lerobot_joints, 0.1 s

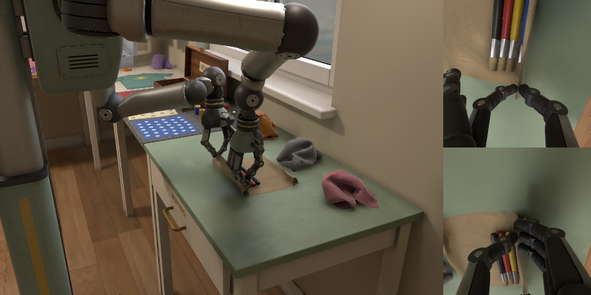R joints 83 24 -113 102 -66 -10 -12, 442 -96 806, -2 1 -100, -100 2 2, 0, tips 0 -7 143, 23 7 145, 0 10 146, -23 7 145. L joints 8 8 -33 107 51 -113 -10, 442 101 806, -1 -13 -99, -100 -9 2, 0, tips 0 11 144, 23 -91 138, 0 -7 145, -23 -91 138. Torso joints 772. Base. Camera -33 -996 1327, 38 84 -39, 91 -41 -1
{"right_j1.pos": 82.8, "right_j2.pos": 24.2, "right_j3.pos": -112.6, "right_j4.pos": 102.3, "right_j5.pos": -65.8, "right_j6.pos": -10.4, "right_j7.pos": -11.9, "right_grip.pos": 0, "right_thumb_x.pos": 0.0, "right_thumb_y.pos": -7.4, "right_thumb_z.pos": 143.1, "right_index_x.pos": 23.0, "right_index_y.pos": 6.6, "right_index_z.pos": 145.2, "right_middle_x.pos": 0.0, "right_middle_y.pos": 9.7, "right_middle_z.pos": 146.0, "right_ring_x.pos": -23.0, "right_ring_y.pos": 6.8, "right_ring_z.pos": 145.3, "left_j1.pos": 8.4, "left_j2.pos": 8.0, "left_j3.pos": -33.2, "left_j4.pos": 106.5, "left_j5.pos": 50.8, "left_j6.pos": -113.4, "left_j7.pos": -10.0, "left_grip.pos": 0, "left_thumb_x.pos": 0.0, "left_thumb_y.pos": 11.2, "left_thumb_z.pos": 144.4, "left_index_x.pos": 23.0, "left_index_y.pos": -90.7, "left_index_z.pos": 138.4, "left_middle_x.pos": 0.0, "left_middle_y.pos": -6.5, "left_middle_z.pos": 145.3, "left_ring_x.pos": -23.0, "left_ring_y.pos": -90.8, "left_ring_z.pos": 138.4, "t1.pos": 772.4, "forward.pos": 0.0, "left.pos": 0.0, "turn_left.pos": 0.0}

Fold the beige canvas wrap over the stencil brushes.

{"right_j1.pos": 83.1, "right_j2.pos": 24.1, "right_j3.pos": -112.3, "right_j4.pos": 101.7, "right_j5.pos": -66.1, "right_j6.pos": -9.8, "right_j7.pos": -12.3, "right_grip.pos": 0, "right_thumb_x.pos": 0.0, "right_thumb_y.pos": -5.2, "right_thumb_z.pos": 142.2, "right_index_x.pos": 23.0, "right_index_y.pos": 6.7, "right_index_z.pos": 144.8, "right_middle_x.pos": 0.0, "right_middle_y.pos": 7.9, "right_middle_z.pos": 145.7, "right_ring_x.pos": -23.0, "right_ring_y.pos": 7.1, "right_ring_z.pos": 145.0, "left_j1.pos": 9.1, "left_j2.pos": 7.8, "left_j3.pos": -32.9, "left_j4.pos": 106.1, "left_j5.pos": 50.5, "left_j6.pos": -113.8, "left_j7.pos": -10.0, "left_grip.pos": 0, "left_thumb_x.pos": 0.0, "left_thumb_y.pos": 9.3, "left_thumb_z.pos": 144.1, "left_index_x.pos": 23.0, "left_index_y.pos": -90.2, "left_index_z.pos": 138.5, "left_middle_x.pos": 0.0, "left_middle_y.pos": -3.7, "left_middle_z.pos": 144.4, "left_ring_x.pos": -23.0, "left_ring_y.pos": -90.7, "left_ring_z.pos": 138.4, "t1.pos": 772.4, "forward.pos": 0.0, "left.pos": 0.0, "turn_left.pos": 0.0}
